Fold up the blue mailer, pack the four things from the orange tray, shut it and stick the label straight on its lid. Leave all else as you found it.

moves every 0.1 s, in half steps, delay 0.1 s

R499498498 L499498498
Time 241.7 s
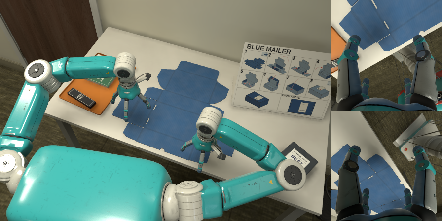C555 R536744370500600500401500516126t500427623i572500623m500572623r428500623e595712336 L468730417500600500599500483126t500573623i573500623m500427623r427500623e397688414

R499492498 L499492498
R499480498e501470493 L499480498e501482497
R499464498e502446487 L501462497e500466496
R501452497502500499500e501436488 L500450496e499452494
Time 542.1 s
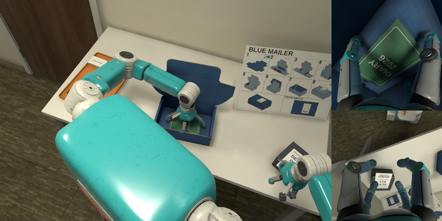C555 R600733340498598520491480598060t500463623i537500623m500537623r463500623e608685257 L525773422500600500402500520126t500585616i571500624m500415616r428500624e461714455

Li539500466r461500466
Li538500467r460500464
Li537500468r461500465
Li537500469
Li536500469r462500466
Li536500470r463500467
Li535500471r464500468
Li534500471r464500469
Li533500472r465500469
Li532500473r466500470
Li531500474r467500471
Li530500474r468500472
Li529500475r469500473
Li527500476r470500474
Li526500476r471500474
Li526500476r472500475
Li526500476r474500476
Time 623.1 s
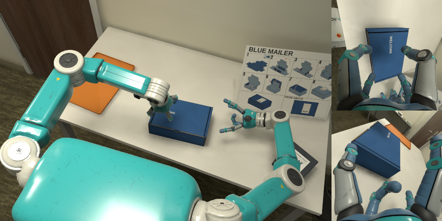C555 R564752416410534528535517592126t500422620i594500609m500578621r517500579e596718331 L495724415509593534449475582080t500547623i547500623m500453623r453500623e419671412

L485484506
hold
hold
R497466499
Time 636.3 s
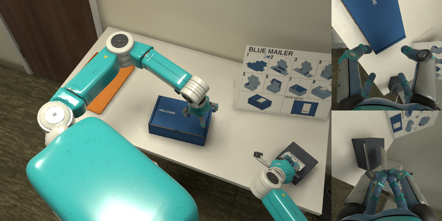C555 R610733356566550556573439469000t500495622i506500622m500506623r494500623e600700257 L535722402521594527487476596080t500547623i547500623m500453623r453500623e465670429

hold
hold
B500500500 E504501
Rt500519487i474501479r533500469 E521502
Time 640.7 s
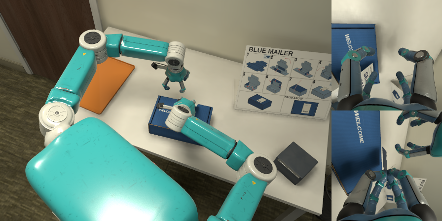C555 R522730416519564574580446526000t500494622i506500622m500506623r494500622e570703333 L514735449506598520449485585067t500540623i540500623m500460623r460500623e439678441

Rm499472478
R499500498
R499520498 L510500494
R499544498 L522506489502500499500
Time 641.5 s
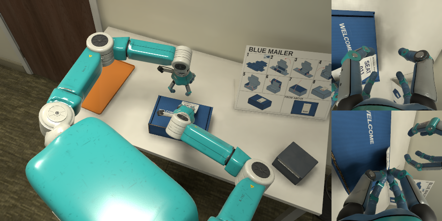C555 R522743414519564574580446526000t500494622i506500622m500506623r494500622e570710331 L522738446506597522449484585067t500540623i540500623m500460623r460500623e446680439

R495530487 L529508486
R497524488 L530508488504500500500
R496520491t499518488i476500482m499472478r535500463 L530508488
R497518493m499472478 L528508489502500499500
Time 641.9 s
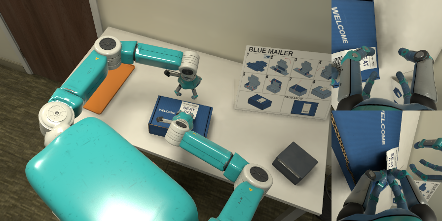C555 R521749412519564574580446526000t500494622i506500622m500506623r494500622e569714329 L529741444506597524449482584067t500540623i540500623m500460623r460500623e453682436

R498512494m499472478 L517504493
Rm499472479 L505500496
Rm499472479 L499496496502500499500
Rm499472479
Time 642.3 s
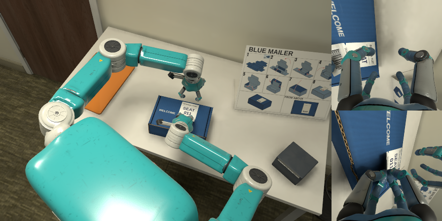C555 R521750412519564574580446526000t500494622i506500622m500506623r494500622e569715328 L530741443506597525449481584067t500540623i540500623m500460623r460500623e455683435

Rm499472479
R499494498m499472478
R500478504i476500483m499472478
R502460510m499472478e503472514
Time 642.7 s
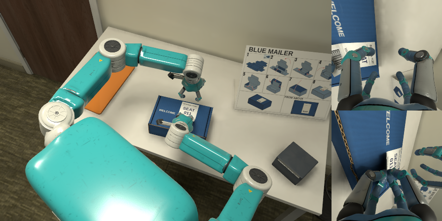C555 R521748412519564574580446526000t500494622i506500622m500506623r494500622e569714329 L530741443506597525449481584067t500540623i540500623m500460623r460500623e455682435

R504450516m499472479
R503450514500498500500m499472479
R499464496500492500500m499472478
R493486477500488500500m499472478
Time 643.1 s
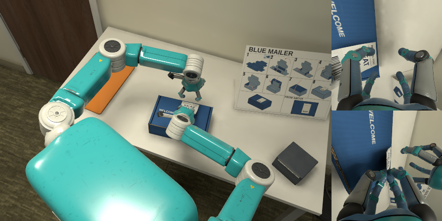C555 R521740413517564575579446529000t500494622i506500622m500506623r494500622e571708331 L530741443506597525449481584067t500540623i540500623m500460623r460500623e455683435

R494510474500490500500m499472478
R494526479m499472478
R494532485m499472478
R495532487m499472478e499516492
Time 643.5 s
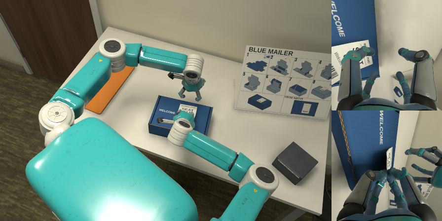C555 R520745410514564575578446531000t500494622i506500622m500506623r494500622e572712327 L530741443506597525449481584067t500540623i540500623m500460623r460500623e455683435

R496528489m499472478
R498526490m499472478
R497516493m499472478
Rm499472478
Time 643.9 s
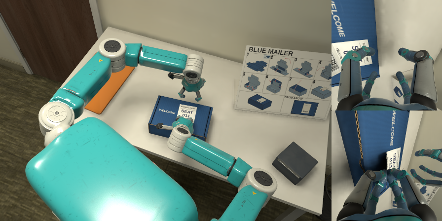C555 R520750408514564576578446531000t500494622i506500622m500506623r494500622e572715326 L530741443506597525449481584067t500540623i540500623m500460623r460500623e455683435

Rm499472478
Rm499472478
R499498498m499472478
Rm499472478r535500462
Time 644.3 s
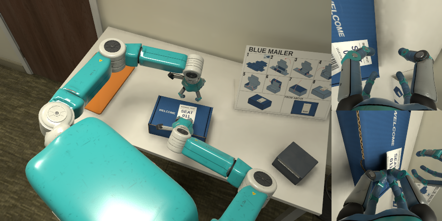C555 R520750408514564575578446531000t500494622i506500622m500506623r494500622e572715326 L530741443506597525449481584067t500540623i540500623m500460623r460500623e455683435

R497498499499502498500m499472478
R494496500499506498500m499472478
R493496499500506500500m499472478
Rt499521484i473500478m499469473r537500457
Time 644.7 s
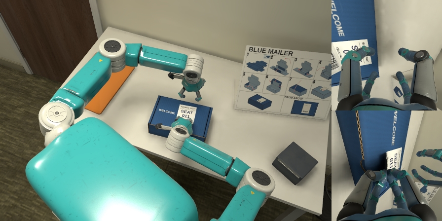C555 R519750408517564575579446529000t500494622i506500622m500506623r494500622e571715327 L530741443506597525449481584067t500540623i540500623m500460623r460500623e455683435

R497496499500502500500t499518487i477500483m499472478r535500462
Rm499472478
Rm499472478
Rm499472478 L497506493498500501500
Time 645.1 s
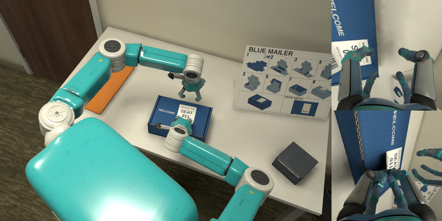C555 R519750408517564575579446529000t500495622i506500622m500506623r494500622e570715327 L530741443506597525449481584067t500540623i540500623m500460623r460500623e455683435

Rm499472478 L494524479494500500500
Rm499472478 L493538471492500501500e502516499
Rm499472478 L491540473494500502500
Rm499472478 L494536481496500501500
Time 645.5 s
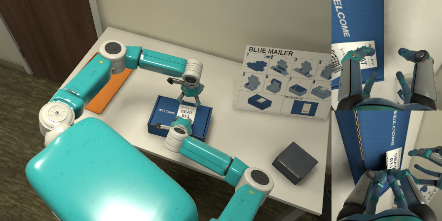C555 R519750408517564575579446529000t500494622i506500622m500506623r494500622e570715327 L529750438505598521449485585067t500540623i540500623m500460623r460500623e455686435

Rm499472478 L496528491
Rt499518488m499472478 L499518496
Rm499472478 L499514498
Rm499472478 L497512499
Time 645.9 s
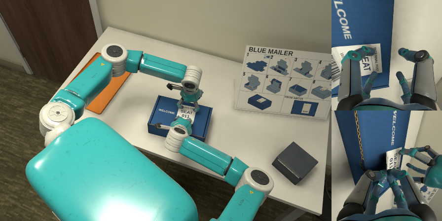C555 R519750408517564575579446529000t500494622i506500622m500506623r494500622e570715327 L529753437505598520449485585067t500540623i540500622m500460622r460500623e456688435

Rt499519486i475500481m499470475r537500459 L497518499
Rt499522483i472500477m499467471r538500454 L497520499i501500501m500499501
Rt499524480i468500472m499464466r540500449
Rt500527476i466500467m499462459r538500461 Li501500502m500498502
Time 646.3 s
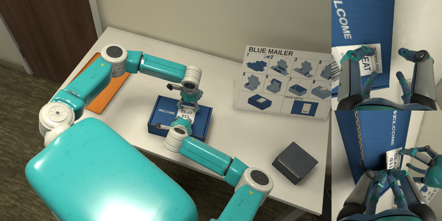C555 R519751408517565574579446529000t500495622i506500622m500506623r494500622e570716327 L529754437505598519449486585067t500540623i540500622m500460622r460500623e456689435

Rm499462459
Rm499462459 L497518499
Rt500516489i478500484m499475481r525500481 Li501500502
Rt500501499i498500499m500497499r503500498 Lm500497502
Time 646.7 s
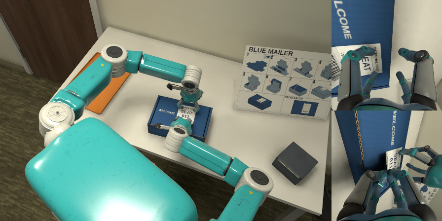C555 R519750408517564574579446529000t500495622i506500622m500506623r494500622e570716327 L529753437505598519449486585066t500540623i540500622m500460622r460500623e456689435

Rt500498500i501500500m500501500r499500500 Li501500502
Rt500497500i502500500m500503500r497500500 Li501500502
Rt500496500i503500499m500503499r496500499 Li501500502
Rm500503499 Lm500496502
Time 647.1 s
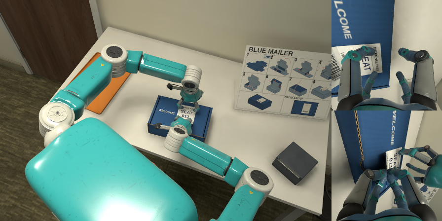C555 R519750408517564575579446529003t500493622i509500623m500509623r492500622e570715327 L529753437505598519449486585066t500540623i540500623m500460623r460500623e456689435

Rt500496500r496500499 Li501500502
Rt500496501r496500500
Rt500496501 Li502500502
Rt500496501r496500501 Lm500495501
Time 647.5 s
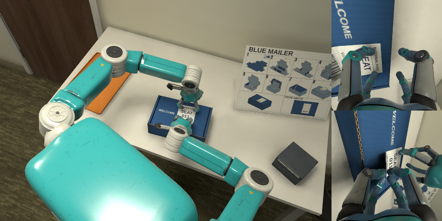C555 R519750408517564575579446528006t500491621i510500622m500511623r490500621e570715327 L529753437505598519449486585066t500540623i540500623m500461623r460500623e456689435

R499496496t500496501 Li502500502
R496498491
R495498487r497500501
R493496483t500497501r497500501 Lm500494501
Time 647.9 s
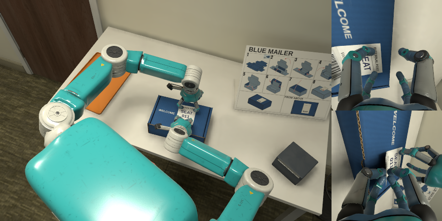C555 R519751407517564575579446528009t500488622i510500622m500511623r489500622e570716327 L529753437505598518449487585067t500540623i540500623m500460623r460500623e456689435

R492496480
R492496475 Li503500502m500494502
R493496471t500501500i501500500m500502500r501500499e508500493
R491496467i502500501r501500500e508500493
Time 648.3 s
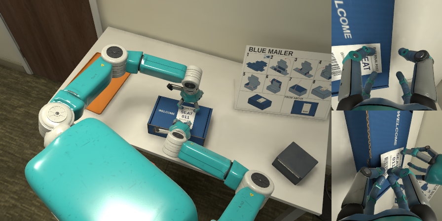C555 R517750401517564575579446529011t500487623i511500622m500511623r487500622e571717326 L529753437505598519449486585067t500540623i540500624m500460623r460500623e456689435

R491492463e509504490
R496492458498500501500e512504487 Li504500501m500494501
R519486460493500505500e527494476
R559476470483498511500e558472457
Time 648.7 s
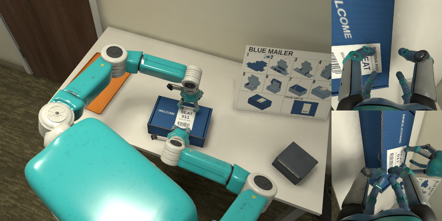C555 R519748392515567572580449531011t500488623i512500623m500513623r487500623e575717322 L529753437505598518449487585067t500540623i540500623m500460623r460500623e456689435

R594466475476496516500e577454439
R603462478474494517500t500499500i501500500e575444433
R603460478476494516500e565442431 Li505500501
R603460478476496516500e555440433 Lm500494501
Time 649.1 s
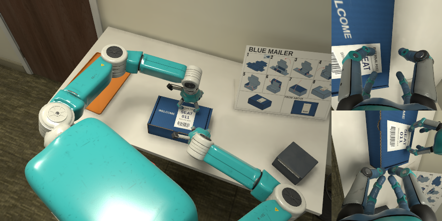C555 R541740387504580559583465542012t500487623i513500623m500513623r487500623e591706308 L529753437505598518449487585067t500540623i540500623m500460623r460500623e456689435

R605462477474496517500
R601462479474494517500
R581468482480496515500
R542484492488498507500
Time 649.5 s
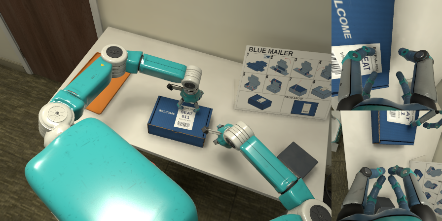C555 R559734383495588547585480549012t500487623i513500623m500513623r487500623e599695296 L529753437505598519449487585067t500540623i540500623m500460623r460500623e456689435

R510496498
hold
R501500502 Li506500502
Rt500492500i509500500m500509500r491500500 L497512503m500493501
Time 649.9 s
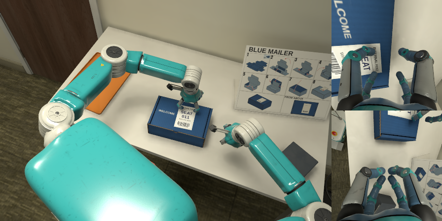C555 R560734382494589545585481550013t500487623i513500623m500513623r487500623e599694296 L529753437505598518449487585067t500540623i540500623m500460623r460500623e456689435

Rt500483500i517500500m500517500r483500500 L497494503
Rt500476501i524500501m500525501r475500501 L497484503
Rt500473501i528500501m500528501r472500501 L498484501m500497500
Rt500476500i526500500m500526500r474500500 L494490485497500499500i498500499m500504499
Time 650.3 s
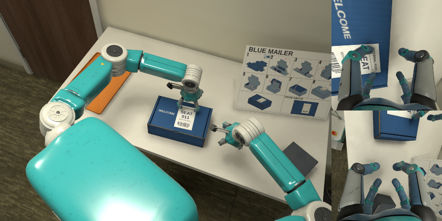C555 R560734383494589544585481550065t500460624i538500624m500538624r462500624e599694296 L529751437505598519449486585073t500540623i545500625m500454624r460500623e455688435

L487496456486500503500i496500498m500505499
L480498435477500507500m500505499
L478498425473500509500i498500499m500503500
L482502440479500506500i499500500
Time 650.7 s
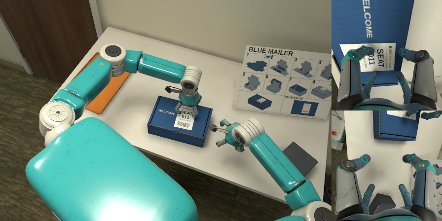C555 R560734383494589544585481550089t500449623i551500623m500551623r449500623e599694296 L525751425501600505449496586068t500540623i541500623m500458623r460500623e454689435

L490510470488500503500
L496516491
L499518498
L499514498
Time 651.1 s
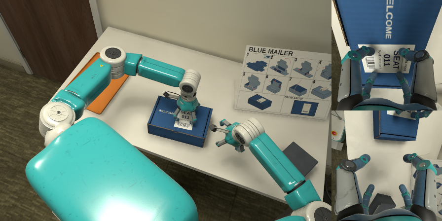C555 R560734383494589544585481550090t500448623i551500623m500551623r449500623e599694296 L524755421500600500449500586068t500540623i541500623m500459623r460500623e454692435

L497506499
L497498499r499500501
L497482499
L497472493
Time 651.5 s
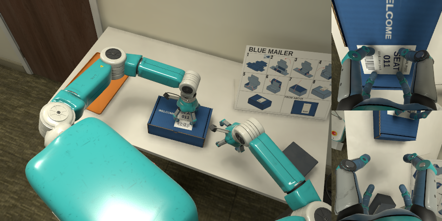C555 R560734383494589544585481550090t500448623i552500623m500551623r449500623e599694296 L524753421500600500449500586068t500540623i541500623m500459623r459500623e454692435

L493478477
L490494470e498494501
L494508481e502500499
L498516494
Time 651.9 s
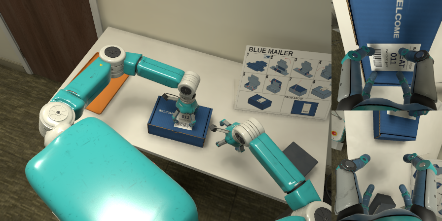C555 R560734383494589544585481550090t500448623i552500623m500551623r449500623e599694296 L523753416500600500449500586068t500540623i541500623m500459623r459500623e454690435

L500520500
L500514500
L499506498
L497498497
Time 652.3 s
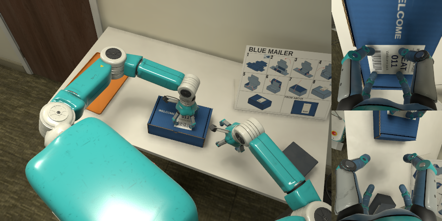C555 R560734383494589545585481550090t500448623i552500623m500551623r449500623e599694296 L523755417501600500449500586068t500540623i541500623m500459623r460500623e454692435

L497480497
L503472514
L512478545
L513496553
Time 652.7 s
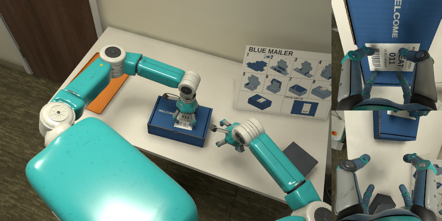C555 R560734383494589545585481550090t500448623i552500623m500551623r449500623e599694296 L524752421500600500449500586068t500540623i541500623m500459623r459500623e454690435

L508510531
L500516506
L499518498
L499514498
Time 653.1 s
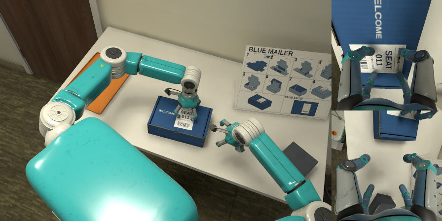C555 R560734383494589544585481550090t500448623i552500623m500551623r449500623e599694296 L526755425500600500449500586068t500540623i541500623m500459623r460500623e455692435

hold
L497498497
L497482497
L493462499
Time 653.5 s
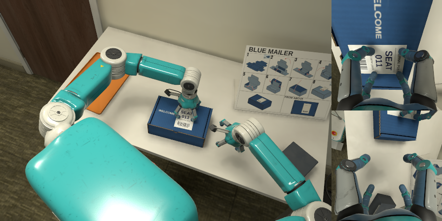C555 R560734383494589544585481550090t500448623i552500623m500551623r449500623e599694296 L525754425500600500449500586068t500540623i541500623m500459623r459500623e454691435

L482442499502500499500
L460440497503500497500
L427452495503500492500e426466530
L405462493504502490500
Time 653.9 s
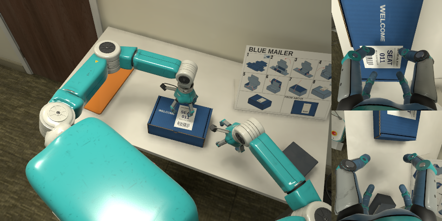C555 R560734383494589544585481550090t500448623i552500623m500551623r449500623e599694296 L514742425504600503449500586068t500540623i541500623m500459623r459500623e445685439

L396466492506502489500
L396466492506500489500
L396468492505500491500
L396468492505502491500
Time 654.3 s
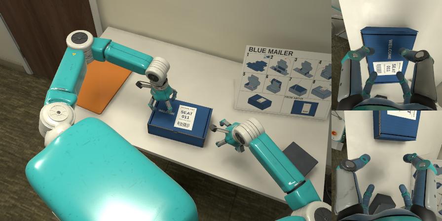C555 R560734383494589544585481550090t500448623i552500623m500551623r449500623e599694296 L495736423512599507450500587068t500540623i541500623m500459623r459500623e421679443

L396466492504502490500
L397466492504500490500
L397466492505500491500
L417474492506500493500
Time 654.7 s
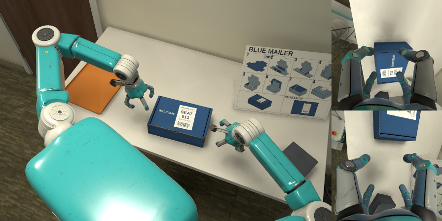C555 R560734383494589544585481550090t500448623i552500623m500551623r449500623e599694296 L473729422519597511450500587068t500540623i541500623m500459623r459500623e394671438

L457486496
L489494500
L501498502
hold
